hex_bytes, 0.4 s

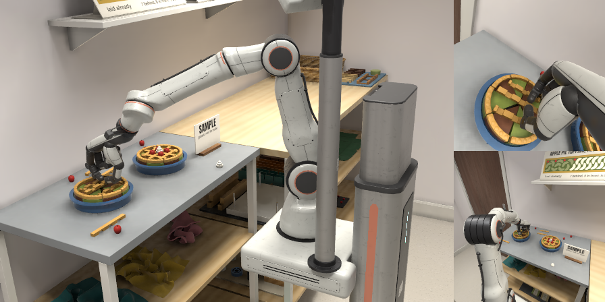R -395 652 1483, -6 100 -1, -84 -4 54, 0, tips 24 52 155, 26 79 157, 9 64 89, -15 61 80, -31 59 72. Base. Camera 1564, -1 35 94, 100 4 0

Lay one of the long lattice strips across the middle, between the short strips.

7FF7FD822800800800FFF7FF7EC8087FA82480D800800800800800800800800800800800800
